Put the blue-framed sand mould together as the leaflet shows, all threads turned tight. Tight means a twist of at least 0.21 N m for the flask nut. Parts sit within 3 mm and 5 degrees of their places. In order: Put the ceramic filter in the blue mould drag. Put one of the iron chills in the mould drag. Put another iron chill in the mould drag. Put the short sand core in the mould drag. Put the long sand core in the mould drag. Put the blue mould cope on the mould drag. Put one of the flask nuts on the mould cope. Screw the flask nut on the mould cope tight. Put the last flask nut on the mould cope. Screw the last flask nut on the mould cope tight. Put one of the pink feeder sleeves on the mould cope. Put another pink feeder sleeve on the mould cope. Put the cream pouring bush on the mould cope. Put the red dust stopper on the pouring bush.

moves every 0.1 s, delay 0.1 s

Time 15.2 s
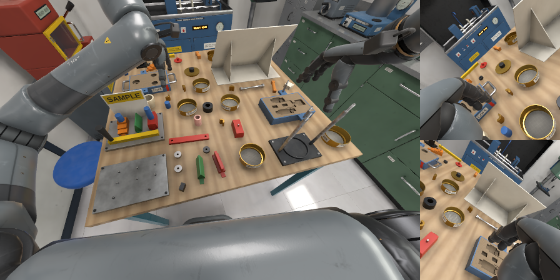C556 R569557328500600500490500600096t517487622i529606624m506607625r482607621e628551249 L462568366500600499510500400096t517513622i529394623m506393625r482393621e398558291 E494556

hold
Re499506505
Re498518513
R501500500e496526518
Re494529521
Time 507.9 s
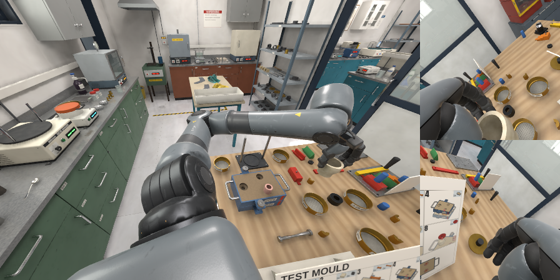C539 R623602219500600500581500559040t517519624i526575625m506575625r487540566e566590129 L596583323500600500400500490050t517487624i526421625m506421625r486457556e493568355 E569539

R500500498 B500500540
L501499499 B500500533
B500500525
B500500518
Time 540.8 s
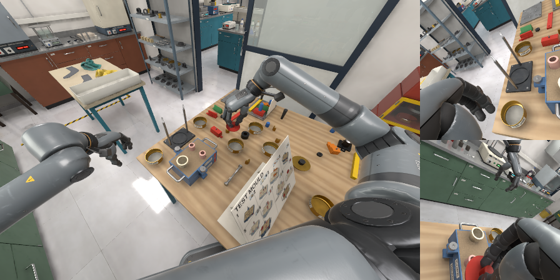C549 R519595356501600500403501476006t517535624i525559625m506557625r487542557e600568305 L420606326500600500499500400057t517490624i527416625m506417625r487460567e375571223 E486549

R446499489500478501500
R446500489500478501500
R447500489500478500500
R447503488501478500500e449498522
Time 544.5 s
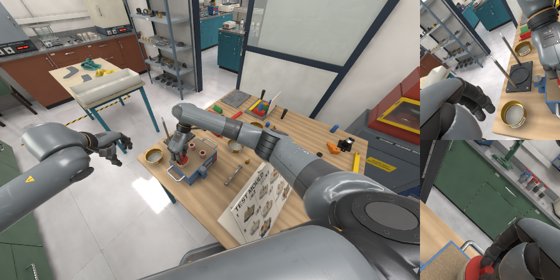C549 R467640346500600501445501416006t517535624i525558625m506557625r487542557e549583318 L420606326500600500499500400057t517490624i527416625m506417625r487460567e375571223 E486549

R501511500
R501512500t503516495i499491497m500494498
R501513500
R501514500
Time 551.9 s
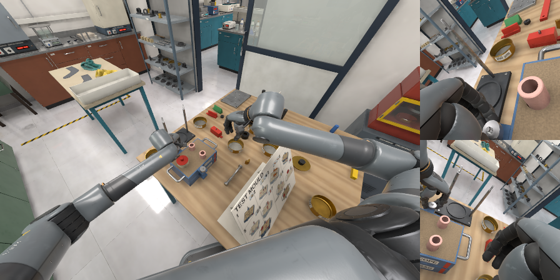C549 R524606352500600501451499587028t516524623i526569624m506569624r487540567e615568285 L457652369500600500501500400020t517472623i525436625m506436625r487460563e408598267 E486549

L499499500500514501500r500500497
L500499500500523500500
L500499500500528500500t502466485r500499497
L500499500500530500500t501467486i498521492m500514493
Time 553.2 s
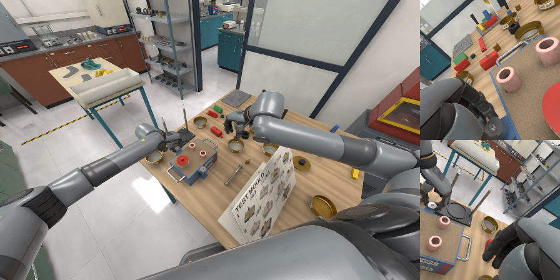C549 R525606352500600501451499587028t516524623i526569624m506569624r487540567e615568284 L456652369500600500439500421018t520471623i525432626m506441623r486457556e401585272 E486549

Lt500501500i500499500m500499500
Lt500501500i500499500m500498500
L502499498t500501500i500498500m500498500
Lt499505500i500495500m500493500r500501502
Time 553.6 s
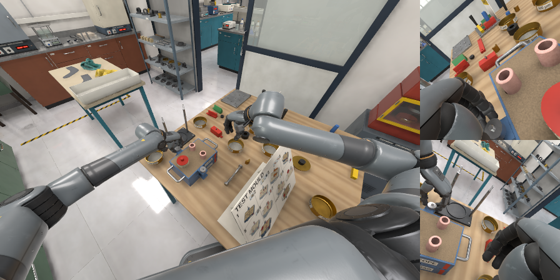C549 R525606352500600501451499587028t516524623i526569624m506569624r487540567e615568285 L456652369500600500438500422024t520474624i526429626m506438624r486457556e401585272 E486549

Lt498508500i500495499m500488500r500502506
Lt497505500i500498499m500488500r500503507
Li500501499m500493501r500502506
Lm500499501r500500504
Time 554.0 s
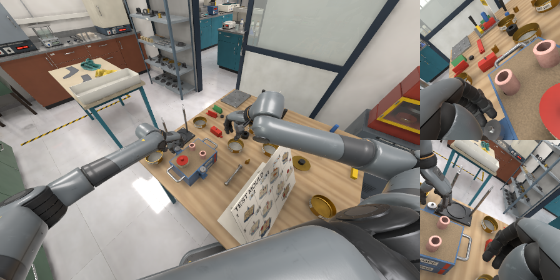C549 R524606352500600501451499587028t516524623i526569624m506569624r487540567e615568285 L456652369500600500438500422037t518480624i526426625m506426624r487460563e401585272 E486549

Lr500500503
Lm500502500
hold
hold
L500501499500483500500
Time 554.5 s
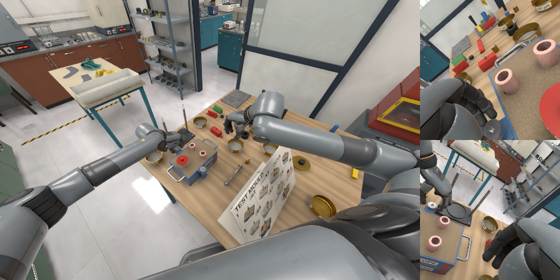C549 R524606352500600501451499587028t516524623i526569624m506569624r487540567e615568285 L456652369500600500438500422036t517480623i526427625m506427625r487460566e401585272 E486549

L501502498500465500500t500499500i500502500m500502500
L502501498500457499500t500493500i499508500m500507500
L501499499501456500500t500488500i499512500m500502500
L500500500501469500500t500489500i499511500m500499500
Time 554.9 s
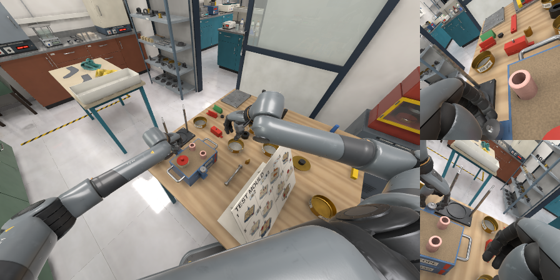C549 R525606352500600501451499587028t516524623i526569624m506569624r487540567e615568285 L457652368500600500491500400026t517474624i525432625m506431625r487460566e406596268 E486549

Lt500500499i500502499m500501500
L499501500500499501500t501489496i500507497m500509498r500499499
L498501499500504501500t503474490i499513495m500516495r500500497
L498500500500512500500t504467486i499518494m500516493
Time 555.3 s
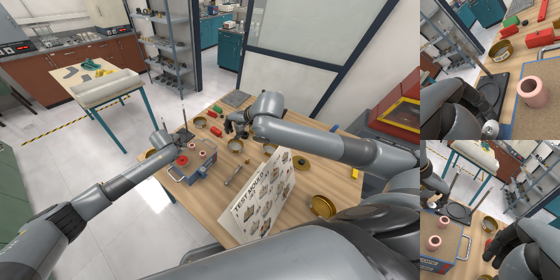C549 R524606352500600501451499587028t516524623i526569624m506569624r487540567e615568285 L457652368500600500499500400021t517471623i525434625m506434624r487460565e407597267 E486549

L498499500500521500500r500500497
L499499500500527500500t503467486i498520493m500516493r500500497
L499499500500529500500t501468487r500500497
L500499500500531500500t499468486r500500497
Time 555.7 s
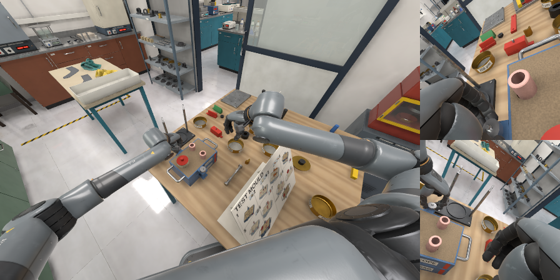C549 R525606352500600501451499587028t516524623i526569624m506569624r487540567e615568285 L456652368500600500464500407019t520470623i525433625m506437623r487460561e402591268 E486549

L501499499500530500500i498523492m500512495r500500497
L502498498500520500500
L503498498500509499500
L504498497t499468486i498525491m500508496r500499499
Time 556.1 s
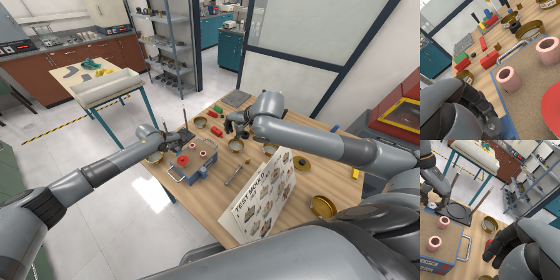C549 R525606352500600501451499587028t516524623i526569624m506569624r487540567e615568284 L456652368500600500439500421018t520470623i525431625m506440623r487460558e400585271 E486549

R501499499
Lt499473489i498522493m500507497
Lt499488497i499509498m500503499
Lt500501500i500499500m500499500r500501501
R500499498 Lt500501500i500499500
Lt500501500i500499500m500499500
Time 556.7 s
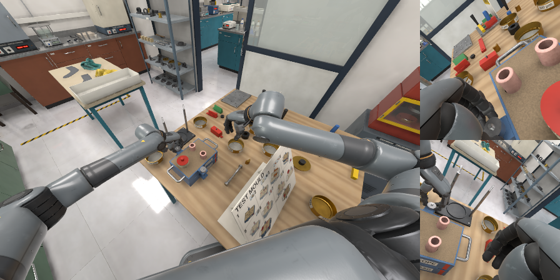C549 R525606352500600501451499587028t516524623i526569624m506569624r487540567e615568284 L456652368500600500439501421020t520471623i526430626m506439623r487459558e401585271 E486549

L503499498t500502500i500498500m500498500
R501500499 Lt500504500i500496500m500496500
Lt498507500i500496499m500490500r500500504
Li500499499m500490500r500500505
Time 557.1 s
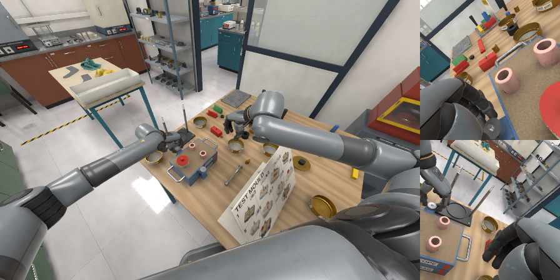C549 R524606352500600501451499587028t516524623i526569624m506569624r487540567e615568285 L456652368500600500438501421028t520475623i526426626m506434624r487460559e400585272 E486549

Lt497503500i500501499m500491500r500500506
Lm500498501r500500504
Li500501500m500501501r500500503
Li500501500
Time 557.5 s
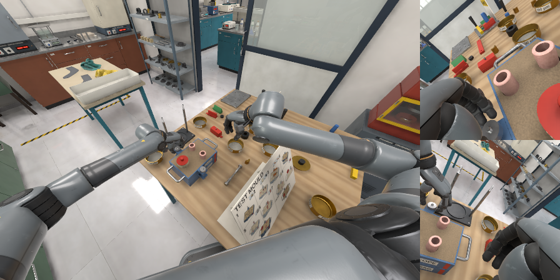C549 R524606352500600501451499587028t516524623i526569624m506569624r487540567e615568285 L457652368500600500438501422037t517479623i526426625m506425624r487460565e400585272 E486549

hold
hold
L500501499499483501500
L500501499499465500500i500501500m500502500
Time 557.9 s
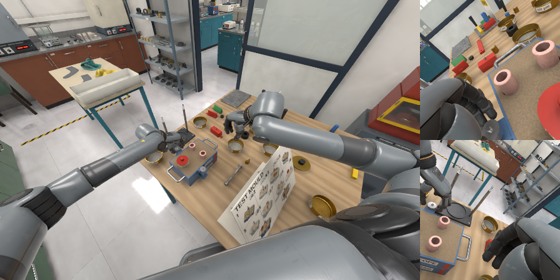C549 R524606352500600501451499587028t516524623i526569624m506569624r487540567e615568285 L457652368500600499446499416036t517479623i526427625m506427625r487460566e401586271 E486549

L501500499500457500500t500494500i499507500m500507500
L501499500501456500500t500489501i499512500m500501500
L500500500501469500500i499512500
Lt500500499i500501499m500502499
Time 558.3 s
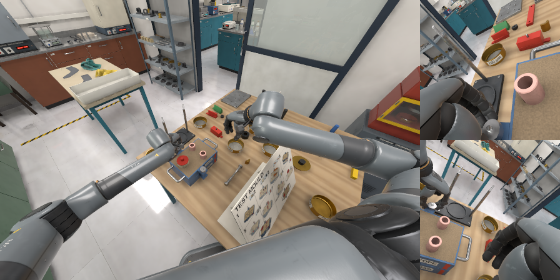C549 R524606352500600501451499587028t516524623i526569624m506569624r487540567e615568285 L457652368501600500500500400025t516473624i525434626m506429625r487460566e407597267 E486549

L499501500500499501500t502490496i500506497m500509497r500500499
L498501499500504501500t503475490i499512495m500515495r500500497
L498500499500512500500t504467486i499518494m500517493
L499499500500520500500t503469487m500515494r500500497
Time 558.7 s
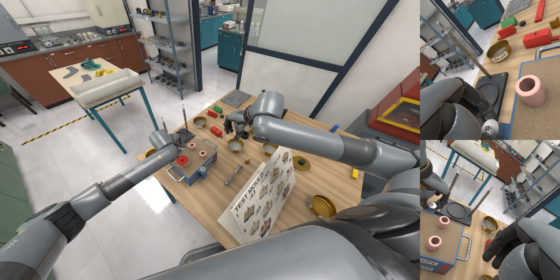C549 R524606352500600501451499587028t516524623i526569624m506569624r487540567e615568285 L457652368500600500497500400020t517471623i525434624m506434623r487460564e407597267 E486549

L499499500500526500500t502469487i498520494m500516494r500500497e485480505
L499499500500530500500r500500497
L500499500500531500500i498521493r500500497
L502499499500530499500i498522492m500512495r500500497
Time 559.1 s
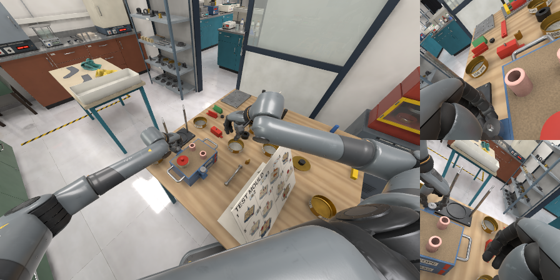C549 R525606352500600501451499587028t516524623i526569624m506569624r487540567e615568285 L457653368499600500459500409018t519469622i525432625m506437623r487460561e402590269 E486549

L502498498500521499500
R502499499 L504498497
L504498497500503500500t499469486i498524491m500508496r500499499
hold
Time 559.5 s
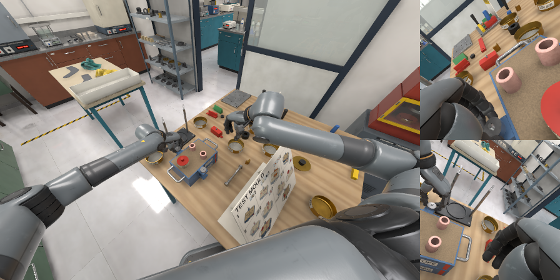C549 R525606352500600501451499587028t516524623i526569624m506569624r487540567e615568284 L456653368500600500439500421018t520470623i526431625m506440623r487460558e400584272 E486549

Lt499474490i498521493m500507497r500499499
Lt499489497i499509498m500503499
Lt500501500i500500501m500500499r500501501
Lt500501500i500499500m500499500r500501501
Lt500501500i500499500m500498500
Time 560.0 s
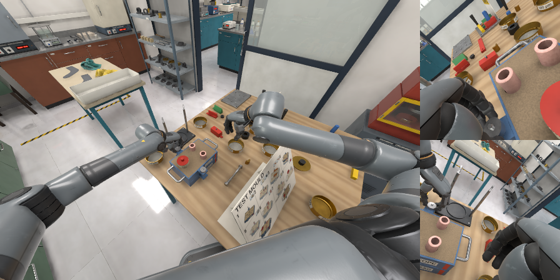C549 R525606352500600501451499587028t516524623i526569624m506569624r487540567e615568284 L456653368500600500439500421021t521471623i526429626m506438623r487459558e400584272 E486549

R500500499 L503499497t500501500i500498500m500498500
Lt500504500i500496500m500496500
Lt498507500i500496499m500492500r500500504
Lt497506500i500499499m500491500r500501506
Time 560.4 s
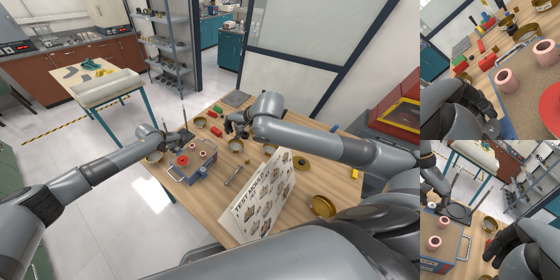C549 R524606352500600501451499587028t516524623i526569624m506569624r487540567e615568285 L457652368500600500438500422030t520476623i526426625m506432624r487460559e400584272 E486549

Li500501499m500492500
Lm500497501r500500504
Lt499501501i500501500m500501501r500499503
hold
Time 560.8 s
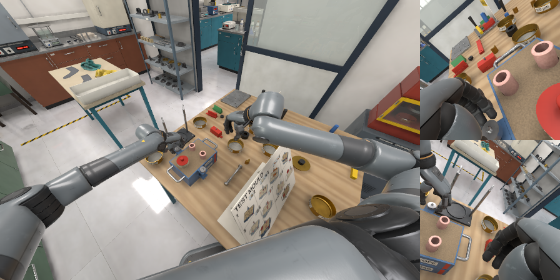C549 R524606352500600501451499587028t516524623i526569624m506569624r487540567e615568285 L457652368500600500438500422037t517479623i526427624m506426624r487460565e400584272 E486549

hold
hold
L500491500
L500480500
L502468498
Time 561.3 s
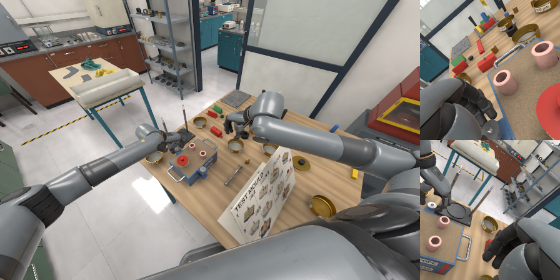C549 R524606352500600501451499587028t516524623i526569624m506569624r487540567e615568285 L457650368500600500438500422036t517480624i526427625m506427625r487460566e399582272 E486549

L506460495500502500500
L514460488500504500500
L523467479500506500500t500502500i500498500m500497500
L531480472500509500500t500503500i500497500
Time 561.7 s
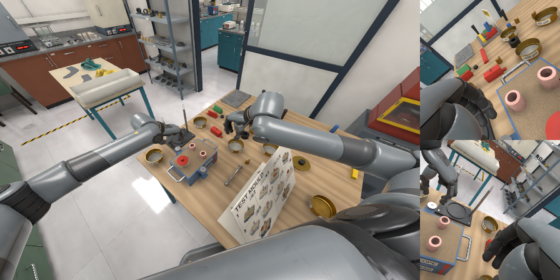C549 R524606352500600501451499587028t516524623i526569624m506569624r487540567e615568285 L461634364500600501435501424036t517480624i526427625m506427625r487460566e395577271 E486549

L535491469499510500500e498497500
L538498467499511500500
L538500467500511500500
L538502466500510500500
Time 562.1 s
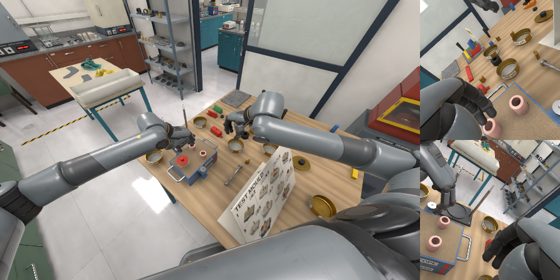C549 R524606352500600501451499587028t516524623i526569624m506569624r487540567e615568285 L476630351500600501424500435042t517482624i526424625m506424625r487460566e394578271 E486549

L536503468499510500500
L530513473499509500500
L523523479500507500500
L512525489
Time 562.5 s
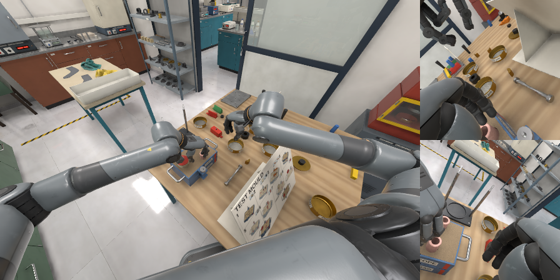C549 R524606352500600501451499587028t516524623i526569624m506569624r487540567e615568285 L490634338500600500416500446042t517482624i526424625m506424625r487460566e398582272 E486549

L504521497
L500513500
L499504500
hold
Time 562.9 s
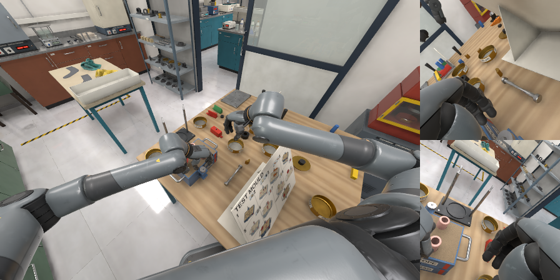C549 R524606352500600501451499587028t516524623i526569624m506569624r487540567e615568285 L493641336500600500415500447042t517482624i526424625m506424625r487460566e399585271 E486549

L500500500
L500501500t500497500i500503500m500503500
L500507501t500495500i500502500m500502500
L500514501t500489498i500505499m500504499r500500498
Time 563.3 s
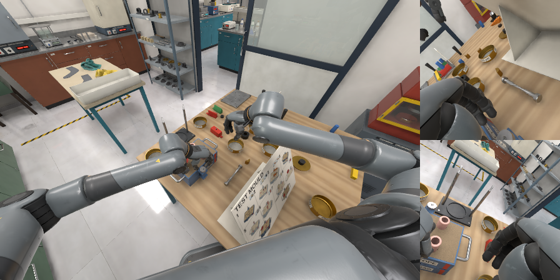C549 R524606352500600501451499587028t516524623i526569624m506569624r487540567e615568285 L492642336500600500415500447037t517480624i526426625m506426625r487460566e399586271 E486549

L500518501t500499500i500501500m500501500r500500501
L499518501t500502500r500500501
L499516501
L500514500
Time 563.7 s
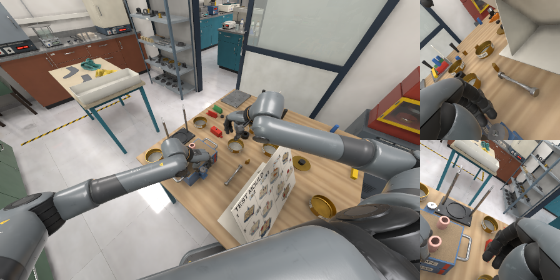C549 R524606352500600501451499587028t516524623i526569624m506569624r487540567e615568285 L492649336500600500415500447034t517478624i526427625m506427625r487460567e401588270 E486549

hold
L500503500
L500500500
hold
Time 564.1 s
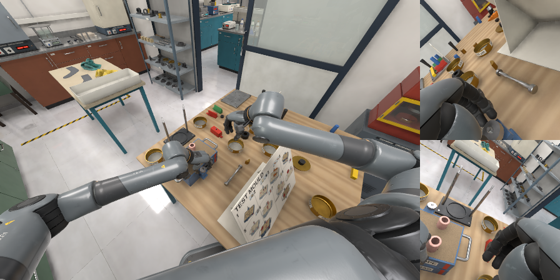C549 R524606352500600501451499587028t516524623i526569624m506569624r487540567e615568285 L492652337500600500415500447035t517479624i526427625m506427625r487460567e402590270 E486549

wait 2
Lt500497500i500503500m500503500
Lt500492500i499508500m500508500
Lt500488500i499512500m500512500
Lt500497500i500504500m500503500
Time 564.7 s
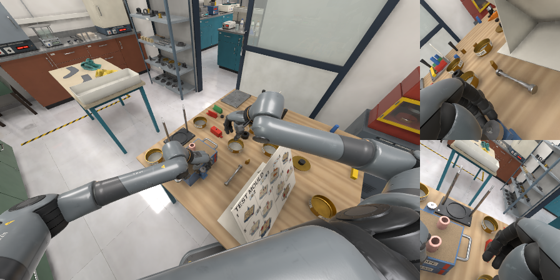C549 R524606352500600501451499587028t516524623i526569624m506569624r487540567e615568285 L492652336500600500415500447026t517474624i525432625m506432625r487460567e402590269 E486549

Lt501490497i500504498m500502498r500500499
Lt503476491i499510496m500508495r500500497
Lt504465485i499517494m500515493
Lr500500497
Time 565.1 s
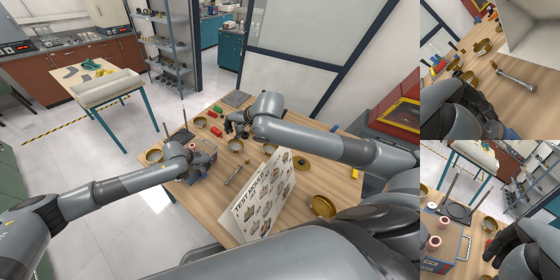C549 R524606352500600501451499587028t516524623i526569624m506569624r487540567e615568285 L492652336500600500415500447020t516470623i525433624m506435624r487460565e402590269 E486549

Lt505467486i498519494m500516494r500500497
L501499500500501500500r500500497
L501499500500502500500m500516493r500500497
L500499500500503500500
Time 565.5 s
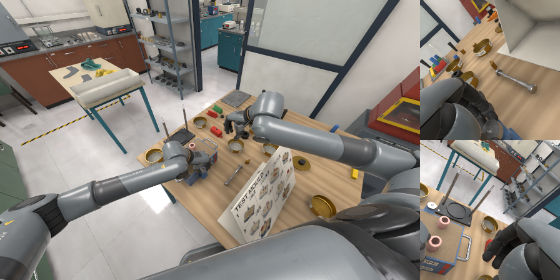C549 R524606352500600501451499587028t516524623i526569624m506569624r487540567e615568285 L492652336500600500414500448019t516471623i525434624m506436624r487460561e402590269 E486549

L500499500500505500500t506466485m500515493r500500497
L500499500500513500500
L500499500500522500500
L500499500500528500500t504467485i498520493r500499499
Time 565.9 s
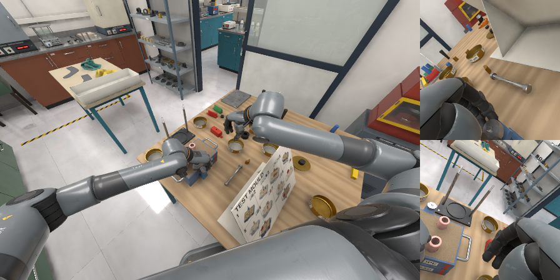C549 R524606352500600501451499587028t516524623i526569624m506569624r487540567e615568285 L492652337500600501406500466019t518470623i525433625m506437624r487460558e402585274 E486549

L500499499499530500500
L500499498500530500500t501467485m500512494r500499499
L501499498500529500500
L501498497500519500500
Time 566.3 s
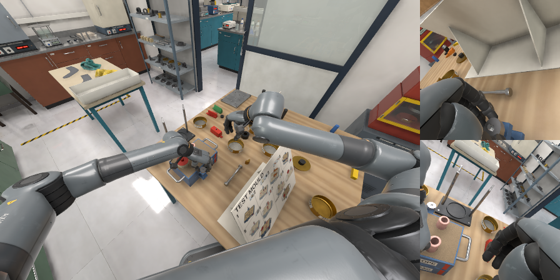C549 R524606352500600501451499587028t516524623i526569624m506569624r487540567e615568284 L492652337500600500400500503017t522469623i525432625m506439623r487458557e405580279 E486549

Lt496468486i498523492m500510496r500499499
hold
L501498497
Lt495475491i499518495m500506497
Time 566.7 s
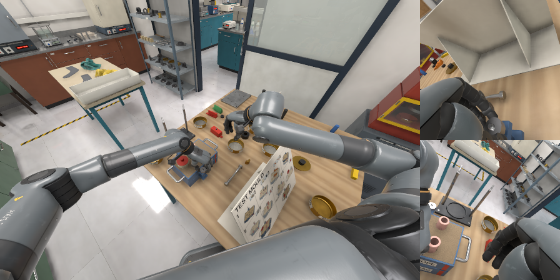C549 R524606352500600501451499587028t516524623i526569624m506569624r487540567e615568284 L492652337501600500401501514017t524469623i525432625m506440623r486457556e409580281 E486549

Lt498491498i500506499m500502499
Lt500501500i500499500m500499500
Li500499500
Lt499501500i500498500m500498500
Lt499501500i500498500m500497500
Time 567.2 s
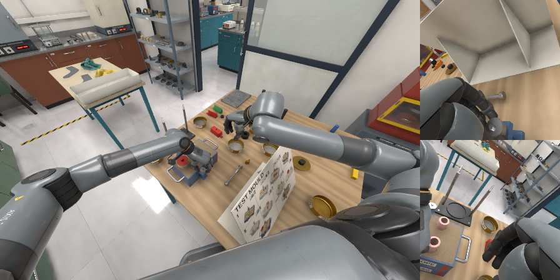C549 R524606352500600501451499587028t516524623i526569624m506569624r487540567e615568284 L492652337501600500401501514021t525472623i526430625m506439623r486457556e409580281 E486549

Lt498505500i500495500m500491500r500501502
R500499499 Lt495507500m500488501r500501505
Lt492507500i500499500m500489501r500503506
Lt495503500i500501499m500496501r500502506
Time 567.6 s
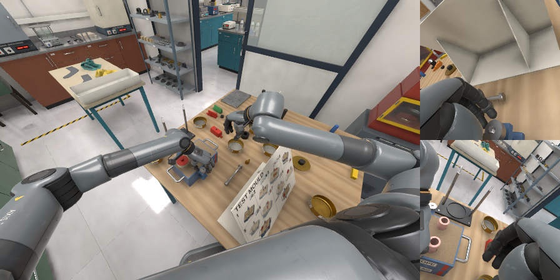C549 R524606352500600501451499587028t516524623i526569624m506569624r487540567e615568285 L492652336501600500401501515034t521478623i526425625m506429624r487459560e409580282 E486549

Lt497500500i500502499r500501505
Lr500499504
hold
Lr500500501
